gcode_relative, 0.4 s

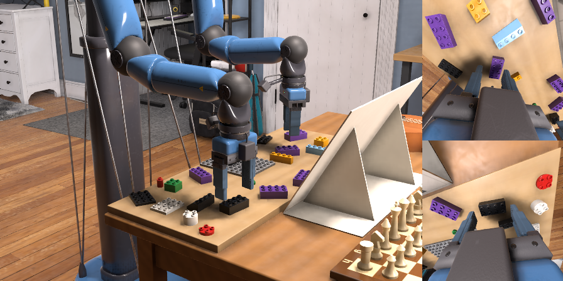R 508 -231 69, 0 0 -100, -13 -99 0, 75. L 412 172 90, 0 0 -100, 74 -68 0, 44. Base. Camera 1198 -1174 561, -59 74 -31, 78 62 -1

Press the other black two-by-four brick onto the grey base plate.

T1 G91 G1 X-0.2 Y0.7 Z-5.9
T2 G91 G1 X0.8 Y0.4 Z0.0 A0.0 B-0.4 C0.2 S43.5
